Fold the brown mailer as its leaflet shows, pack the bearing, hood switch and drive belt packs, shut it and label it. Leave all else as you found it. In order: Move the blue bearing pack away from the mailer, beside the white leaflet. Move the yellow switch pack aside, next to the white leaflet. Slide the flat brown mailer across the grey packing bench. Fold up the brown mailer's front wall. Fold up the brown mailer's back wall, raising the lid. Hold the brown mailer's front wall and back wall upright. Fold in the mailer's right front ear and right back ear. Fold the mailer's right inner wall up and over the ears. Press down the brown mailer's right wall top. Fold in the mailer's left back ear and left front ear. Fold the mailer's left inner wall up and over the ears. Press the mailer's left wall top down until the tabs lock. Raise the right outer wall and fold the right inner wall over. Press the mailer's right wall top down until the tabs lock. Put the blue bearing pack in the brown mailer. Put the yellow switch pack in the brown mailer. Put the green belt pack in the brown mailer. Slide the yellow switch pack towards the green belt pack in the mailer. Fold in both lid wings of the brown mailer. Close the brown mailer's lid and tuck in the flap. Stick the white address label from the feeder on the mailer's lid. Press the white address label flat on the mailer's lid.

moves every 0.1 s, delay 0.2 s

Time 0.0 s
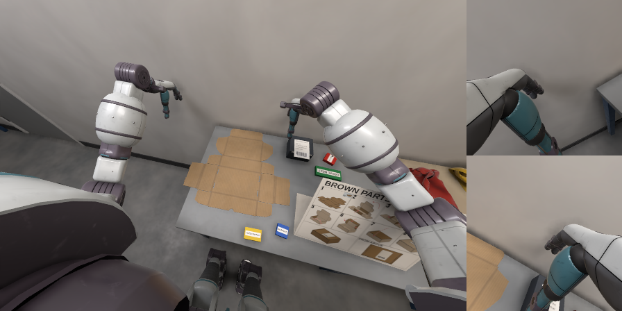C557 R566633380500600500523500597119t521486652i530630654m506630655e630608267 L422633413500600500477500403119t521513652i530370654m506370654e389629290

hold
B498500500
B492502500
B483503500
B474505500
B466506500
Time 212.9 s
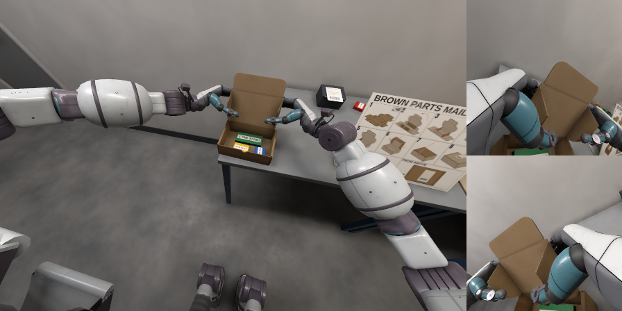C557 R537609372410535525527500596070t522512653i530602654m505602654e626621232 L504609382590534474473500404069t521487653i530398655m505398654e359554311

R503500483499501496500t500498500 L487500489501501504500
R510499483498500495500t500499500 L482498492502500505500
R520498486498500494500e521481489 L476499499502500507500
R528498489498500493500t500502500 L471499507502501507500
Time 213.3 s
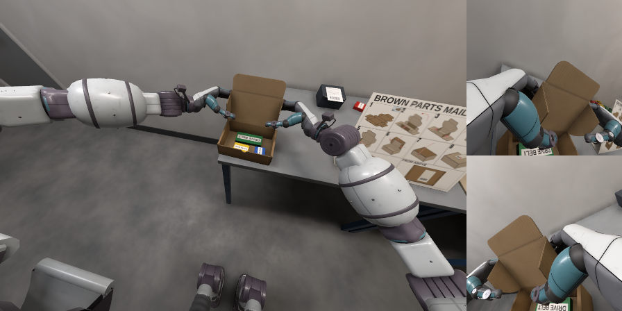C557 R538609367411538526528500596070t522511654i530602654m505602654e627621228 L500609378589538474472500404069t521487653i530398655m505398654e356551309

R534493489501500492500 L468500516504505506500
R534487487503501491500 L467504521506511505500
R528474484508503484500 L474505523510517506500
R519462480512504478500 L483506524514522508500
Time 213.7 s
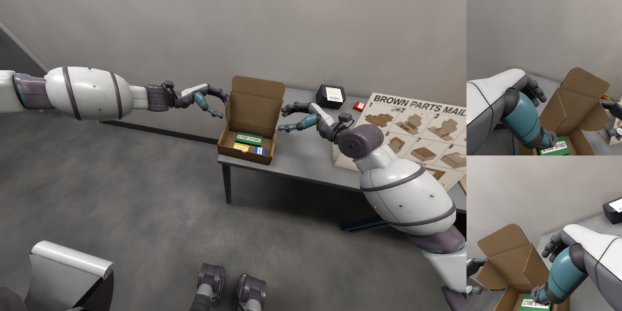C557 R551608361416548527529497596069t522513653i530602654m505602654e636612222 L487609382584547473468503405069t521487653i530398655m505398654e353540307

R514455477514505474500 L492508523516526509500
R510453478515506472500 L500510521518529508500
R500457487514507473500 L513513516520531505500
R489462500511508475500 L526516511521531501500
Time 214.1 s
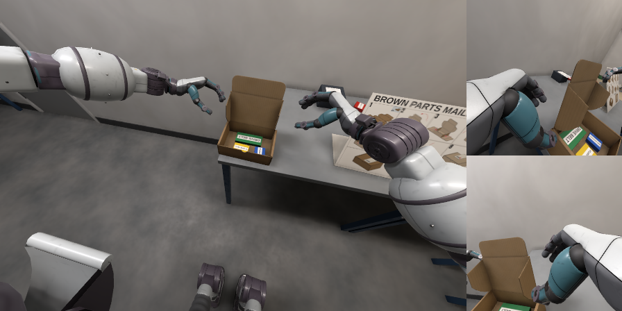C557 R560592353438566542530470591069t522513653i530602654m505602654e644604215 L479613392566563459437516424069t521487653i530398655m505398654e361533316

R475469517509509479500 L536520505520531498500
R463473529507510482500e460523578 L542520501520530496500
R455476535506511483500e450519588 L545521498519529495500
R453475536507511483500e445510587 L544520496518528495500
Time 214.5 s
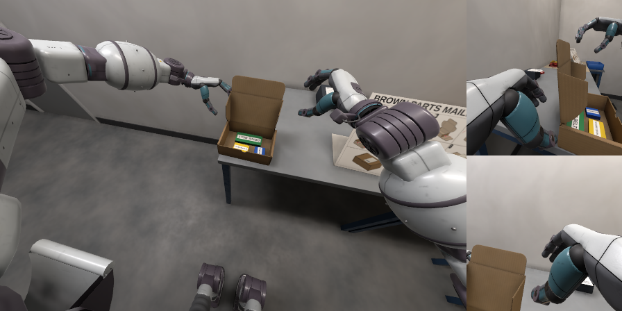C557 R555577356469574560526446580069t522513653i530602654m505602654e639608228 L490620395545577455411533468069t521487653i529398655m505398654e380539331

R452475535507511483500e442502581 L542521489515522496500
R452475536507512483500e442493575 L539520482511515497500
R451476536507512483500e443486569 L532519475506508499500
R453478534506511483500e448482559 L526518473
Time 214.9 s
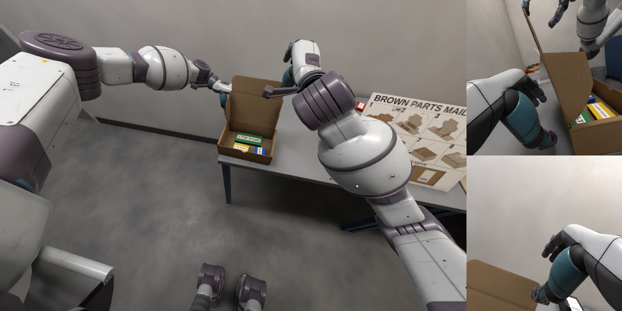C557 R537566372499572570523432570069t522513653i530602654m505602654e616613263 L508630392535585460410542511069t521487653i529398655m505398654e403548341

R469486522504507489500e467486536 L517514474
R488495508e488494513 L509509478
Re500500501 L503504486
R503500499
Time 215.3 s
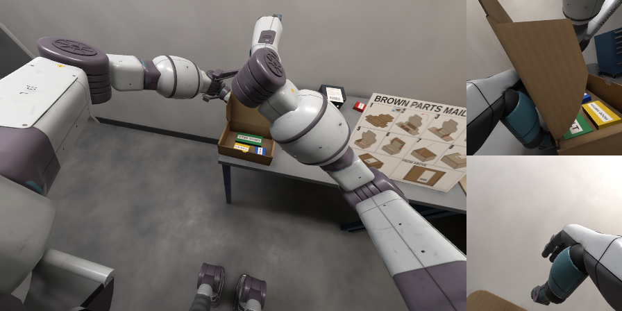C557 R523558384522564573518424562069t522513653i530602654m506602654e597606287 L518637381533586461411542517069t521487653i529398655m505398654e408551342

Lt500499500
L500500500
hold
hold
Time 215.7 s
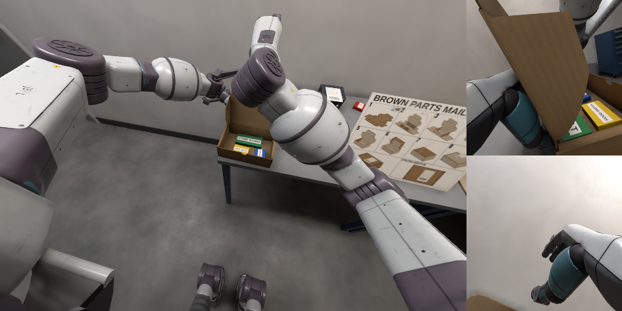C557 R523558384521564574518423562069t522513653i530602654m506602654e596606288 L518637379533586461411542516069t521487653i529398655m505398654e405551342

R503511506507499498500 L501500496500499500500
R506521510513499496500 L501500493500498500500
R504525507511499496500 Lt501500500
R501518500506499498500 L500499498
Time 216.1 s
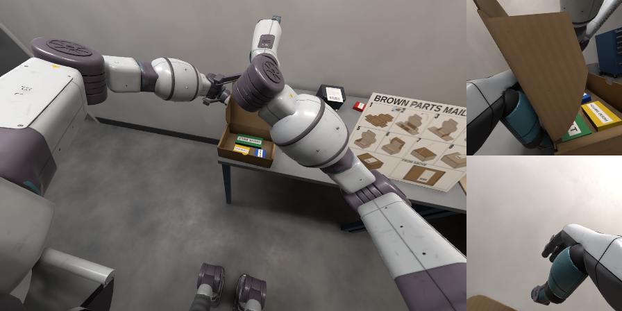C557 R524561386522559578516419557069t522513653i530602654m506602654e598607286 L518637378534586461411542515068t520486653i529398655m505398654e405551342

R497513491505499499500e506508486
R495509484507499498500e506508486
R496507483506500498500e504508488
R496506484504500499500t500495500e502508490 L500501500t502500501
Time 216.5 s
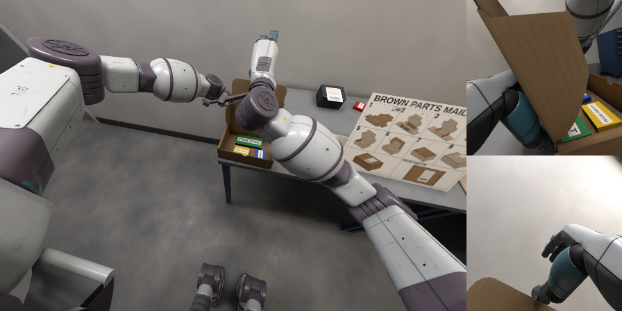C557 R524567384523549584513413547066t521516653i530602654m506602654e601612278 L518637377534586462411542515068t521487653i529398655m505398654e403551341

R495506485503500499500t499491500e501507491
R495507484503500499500t499488500e501507490
R495507484504500499500t499485500e501508490
R495509484504500498500t499483500e501508490
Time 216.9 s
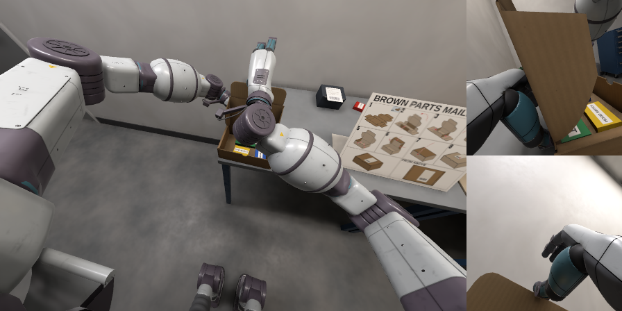C557 R522568377523543587512410542059t522523653i530602654m506602654e603615274 L518637377534586462411542515068t521486654i529398655m505398654e404551341

R495511482504501498500t500480500e501509488
R495512481505501498500t500477500e502509486 Lt502501500
R494517481506500498500t500475499e503511483
R494522481507500497500t500473499e504512480 Lt502501499
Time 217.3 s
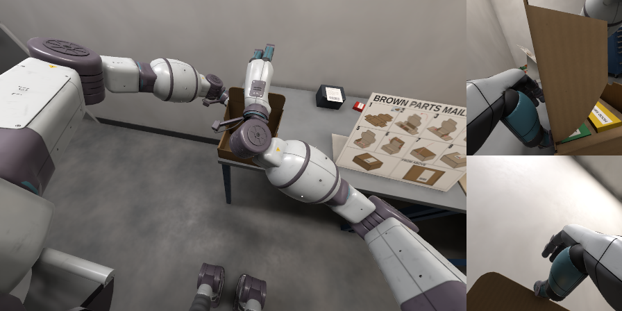C557 R520568369524537590510407536057t521525653i530602654m506602654e603618271 L518637377534586462411542515068t521486654i529398655m505398654e404551342

R495528482506500497500t500468499e504512478
R496533485t500464499e503512478
R497534488495501501500t500465498e498512483 Lt503500500
R496525487487501504500t501482497e491511490 Lt503500500i501499499
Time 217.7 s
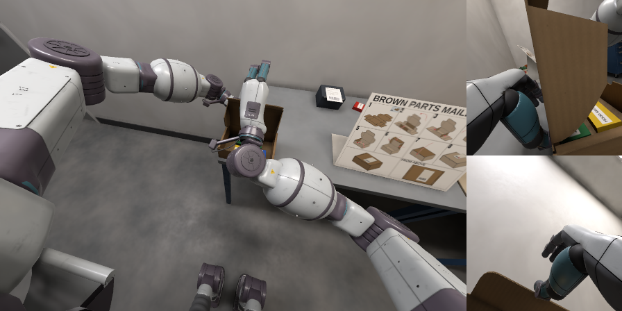C557 R517574359525530592508404529067t521515653i530602654m506602654e604623264 L519637377534586462411542515069t520487653i529398655m505398654e404551342

R496522486478500506500t501490499e485511496
R496524487473500507500t501495500e480511500
R496526489471500508500t500501500e477510503 Li500500501
R497528491471500508500t500506500e476509504 Lt502500501
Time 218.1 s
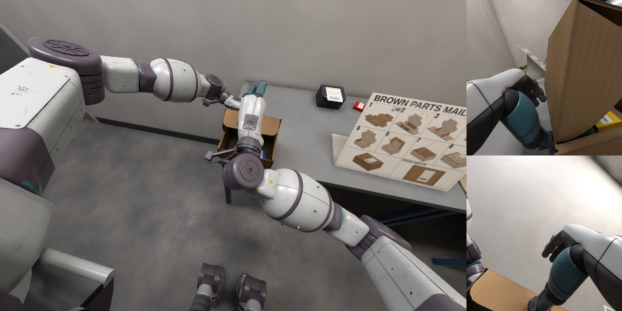C557 R515586352522552583514415550088t522494651i530602654m506602654e601627259 L518637377534586462411542515069t522487653i530397654m505398654e404551342

R498530494472500508500t500508500e477508504
R499530497474501507500t500509500e478508504
R500529501477501506500t500509500e482506503
R501528506480500505500t500509500e486504503 Lt501500500
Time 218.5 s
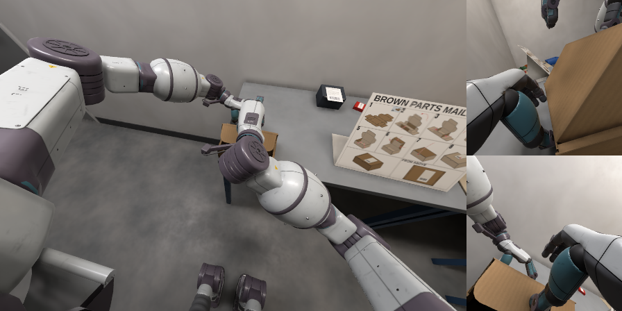C557 R514600348514583553522445581080t521502651i530602654m506602654e591632260 L518637377534586462411542515069t522487653i530397655m505398654e404551341

R503525512485500504500t500508500e491503502
R505522514489500503500t501507500e495502501
R504514511494500502500t501506500e498501500
R502506506t501506500e500500499
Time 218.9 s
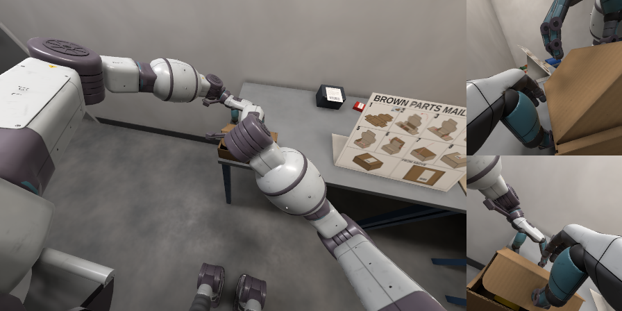C557 R514611349508596528525471592072t521510652i530602654m506602654e584633261 L518637377534586462411542515069t521487653i530397655m505398654e404551341

Rt501507500e502500499 Lt502499500i501500499
Rt501507501
R501502502t502508501
R501506500
R501512498503500499500t502509501
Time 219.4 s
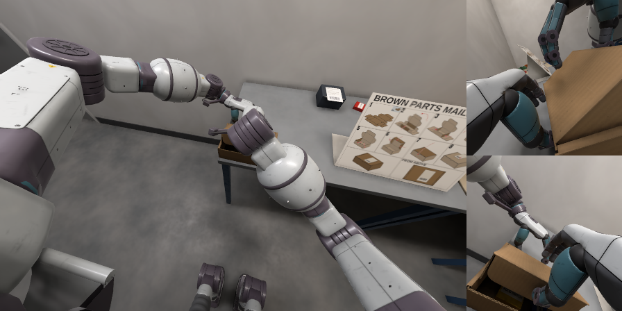C557 R515614350506597523525476594071t521511652i530602654m506602654e584634262 L518637377534586462410542515069t521487653i530397654m505398654e404550341

R501514496503499499500
R501514495503499499500
R501514496504499499500t500502500 Li500501501
R500515496504500499500
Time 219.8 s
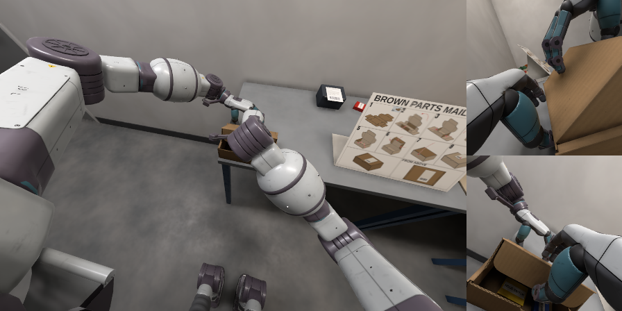C557 R515617349507597525524474594065t522517653i530602654m506602654e585635258 L518637377534586462410542515069t521486653i530397654m505398654e404550341

R500510497503500499500t499501500
R500505499t499501500
hold
Rt499501500m501498501 Li501501500
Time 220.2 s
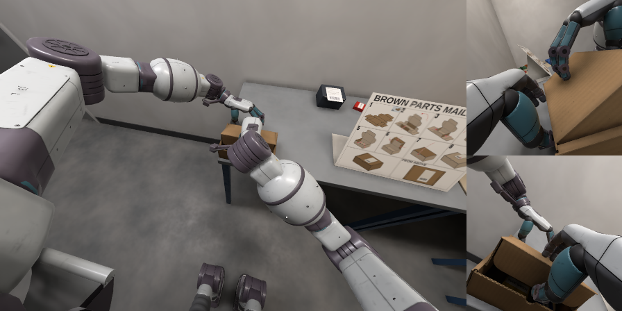C557 R515622347508595529523470592067t523516653i530603654m506604654e587637252 L518637377534586462410542515069t521487653i530397655m505398654e404550341

Rt498501500
Ri499498501m501497501
Rm500497500
Lt502500500
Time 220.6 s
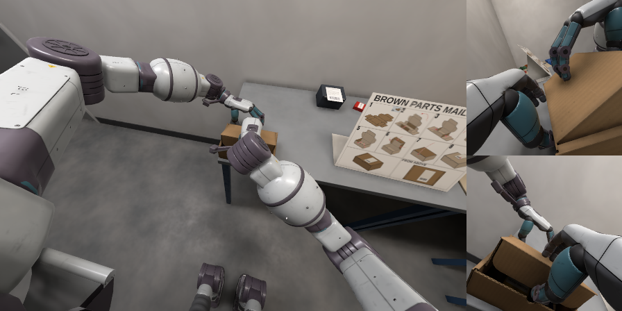C557 R515622347508595530523469592069t522514653i530603654m506604655e588637252 L518637377534586462410542515069t521487653i530398655m505398654e404550341

R501503502498500501500t498501500i500501500m500499500
R502504502493500502500e499497506
R501505500491500502500t499501500m500499500 Li500501499
R498504496494500502500
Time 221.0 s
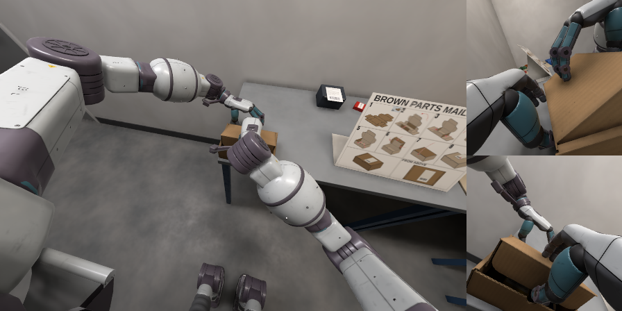C557 R515622347507595529523470592070t521512653i529603655m506603655e587637252 L518637377534586462410542515069t521487653i530398655m505398654e404550341

R495504492494500502500
R495505492489500503500t501503500m500497500 Lt502499500
R497507494485500504500t501507500i500497500 Li500499500
R498511497484500504500i500496499m500495499 Lt499500500i500499501
